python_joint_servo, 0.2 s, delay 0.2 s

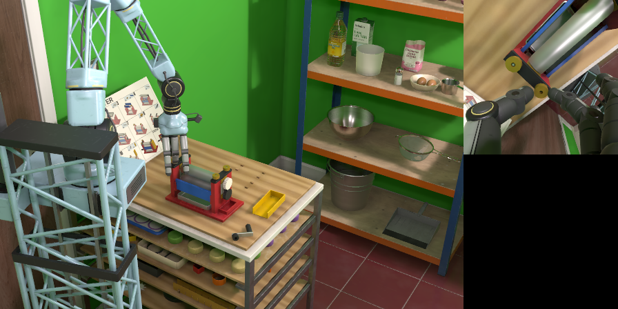R joints -19 26 -39 141 44 25 96, 451 -106 193, 0 1 -100, -90 -44 -1, 22, tips 0 -23 175, 30 95 176, 0 22 178, -30 95 176. Torso joints 685. Base. Camera -1364 -823 1347, 83 23 -51, 27 -96 0
arm.servo_j([-0.339, 0.458, -0.681, 2.457, 0.770, 0.428, 1.675])
arm.gripper.move(0.022)
arm.move_thumb(0.000, -0.023, 0.175)
arm.move_index(0.030, 0.095, 0.176)
arm.move_middle(0.000, 0.022, 0.178)
arm.move_ring(-0.030, 0.095, 0.176)
torso.move(0.685)
base.move(0.000, 0.000, 0.000)

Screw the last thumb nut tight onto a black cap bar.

arm.servo_j([-0.149, 0.409, -0.463, 2.454, 0.530, 0.371, 1.005])
arm.gripper.move(0.029)
arm.move_thumb(0.000, -0.027, 0.176)
arm.move_index(0.030, 0.120, 0.162)
arm.move_middle(0.000, 0.026, 0.178)
arm.move_ring(-0.030, 0.116, 0.165)
